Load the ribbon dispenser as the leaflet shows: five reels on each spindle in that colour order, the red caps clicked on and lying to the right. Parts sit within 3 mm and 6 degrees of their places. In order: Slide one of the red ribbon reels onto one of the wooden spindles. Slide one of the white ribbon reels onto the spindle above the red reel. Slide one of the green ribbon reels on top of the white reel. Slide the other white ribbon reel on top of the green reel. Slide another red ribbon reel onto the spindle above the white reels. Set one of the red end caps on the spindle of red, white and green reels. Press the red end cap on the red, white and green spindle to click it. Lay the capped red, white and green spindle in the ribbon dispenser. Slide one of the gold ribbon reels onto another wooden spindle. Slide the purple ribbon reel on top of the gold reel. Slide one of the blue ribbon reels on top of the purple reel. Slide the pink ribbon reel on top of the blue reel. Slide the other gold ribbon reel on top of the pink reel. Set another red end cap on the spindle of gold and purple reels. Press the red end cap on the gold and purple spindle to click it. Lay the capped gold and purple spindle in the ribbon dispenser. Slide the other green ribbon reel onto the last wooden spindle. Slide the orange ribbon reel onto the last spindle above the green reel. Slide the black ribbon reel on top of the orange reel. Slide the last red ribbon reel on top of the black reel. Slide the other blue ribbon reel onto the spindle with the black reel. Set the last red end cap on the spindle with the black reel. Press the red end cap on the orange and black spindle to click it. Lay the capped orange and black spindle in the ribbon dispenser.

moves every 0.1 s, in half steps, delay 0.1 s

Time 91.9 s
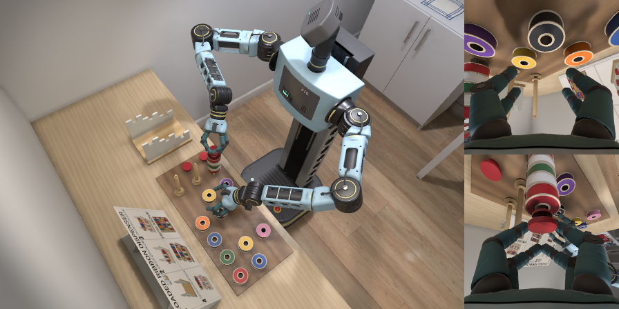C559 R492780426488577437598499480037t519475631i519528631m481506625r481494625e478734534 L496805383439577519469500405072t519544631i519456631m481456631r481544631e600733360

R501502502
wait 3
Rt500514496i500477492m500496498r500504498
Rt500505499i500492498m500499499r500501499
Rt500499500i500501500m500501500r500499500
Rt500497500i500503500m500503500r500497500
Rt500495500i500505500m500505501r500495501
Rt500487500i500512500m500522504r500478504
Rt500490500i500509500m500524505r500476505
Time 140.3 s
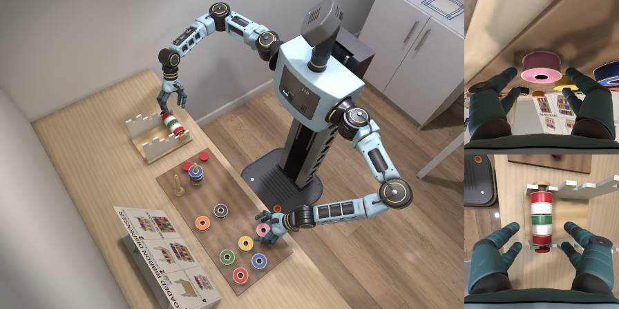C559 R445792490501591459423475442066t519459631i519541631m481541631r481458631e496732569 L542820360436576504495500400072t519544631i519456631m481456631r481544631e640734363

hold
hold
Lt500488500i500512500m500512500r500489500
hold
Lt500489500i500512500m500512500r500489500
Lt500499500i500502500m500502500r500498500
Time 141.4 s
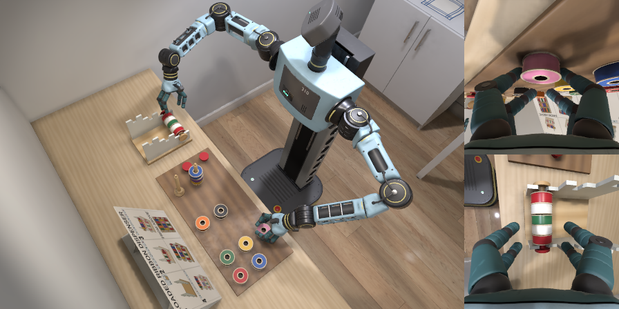C559 R445792490501591459423475442066t519459631i519541631m481541631r481458631e496732569 L542820360436576504495500400049t519531630i519466631m481489625r481511626e640734363

L492460508500504500500t500480496i500531492m500501501r500499501
L475434522500508500500t500485497i500525494m500494503r500506503
L453416538500510500500t500488498i500520496m500490504r500510504
L431412557500512500500t500491499i500516497m500487504r500512504
L417416569500514500500t500493500i500513498m500488504r500512504
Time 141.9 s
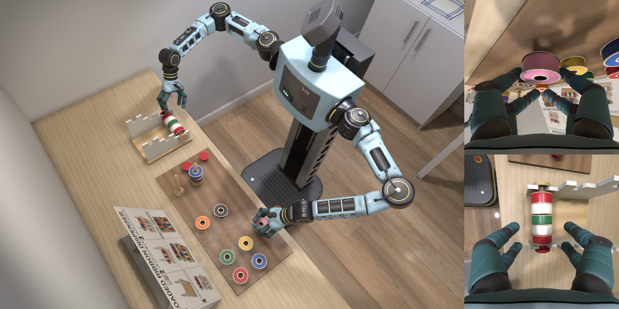C559 R445792490501591459423475442066t519459631i519541631m481541631r481458631e496732569 L537810364436577506491500400049t519531631i519465631m481488627r481512627e641733363

L408424573500516500500i500512498r500509502
L407432576500516500500t500489498i500517497m500499500r500501500
L412440572500516500500t500486497i500522495m500507498r500494498
L424450563501512502500t500484496i500525494m500510497r500490497
L438460553501510502500r500491497
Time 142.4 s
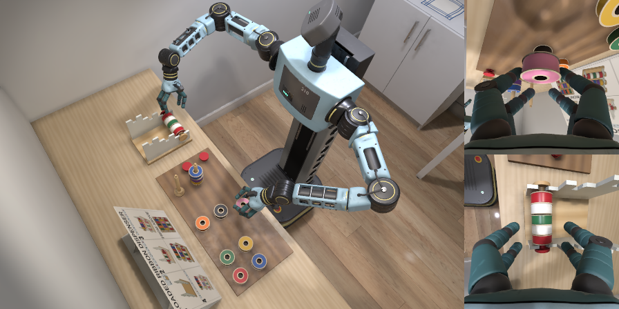C559 R445792490501591459423475442066t519459631i519541631m481541631r481458631e496732569 L518795379438577513480500402050t519532631i519466631m481483628r481518629e626730359

L448468546t500486497i500523495m500503499r500496499
L444466547501508502500t500488498i500520496m500497501r500502501e432486500
Re499502498 L433462556500510500500t500491498i500517497m500493502r500507502e418480504
L417454569500512500500t500492499i500514498m500491503r500509503e401474511
L407450576498514501500t500493499i500513498m500492502r500509502
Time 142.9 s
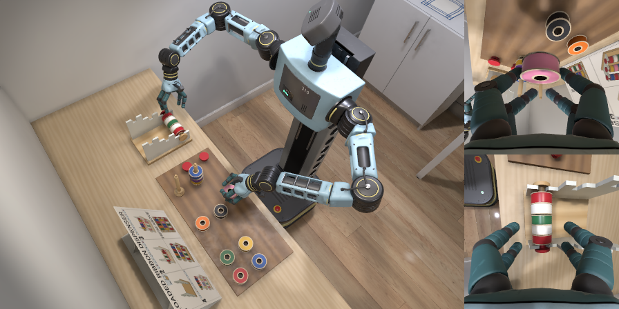C559 R445792490501591459423475442066t519459631i519541631m481541631r481458631e496732569 L505788389438577517474500403050t519532631i519465631m481484628r481516628e612727358

L400448582499514502500t500491499i500516498m500497501r500503501
L399450584501512502500t500487498i500521496m500504499r500496499
L401452584501508502500t500484497i500526494m500511497r500489497
L402456581501506502500t500483496i500527493m500511496r500489496
L413462574501504502500t500485497i500525494m500506498r500494498e405488554
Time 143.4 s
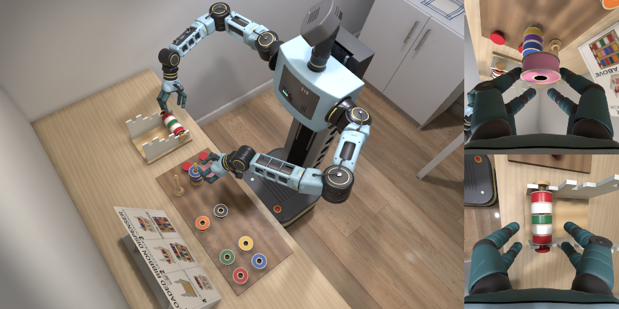C559 R445792490501591459423475442066t519459631i519541631m481541631r481458631e496733569 L484778406440577522466500406049t519531631i519466631m481485628r481515628e589723364

L428472562501504502500t500487498i500521496m500498501r500502501e424494548
L452480543t500490499i500517497m500492503r500508503e446492538
L475490522t500492499i500514498m500490503r500511503e472500520
Lt500494499i500511498m500490502r500510502e486498510
Lr500507501
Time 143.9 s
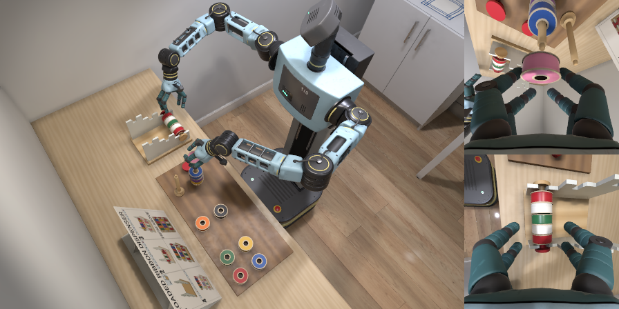C559 R444792490501591459423475442066t519459631i519541631m481541631r481458631e496733569 L472774416441577523464500407050t519532631i519465631m481482629r481519629e575721373

Lt500491499i500515498m500499500r500501500
L502498499t500487498i500521496m500507498r500493498
Lt500481495i500529492m500515495r500484495
Lt500480495i500531491m500516494r500484494
Lt500483496i500528493m500509497r500491497
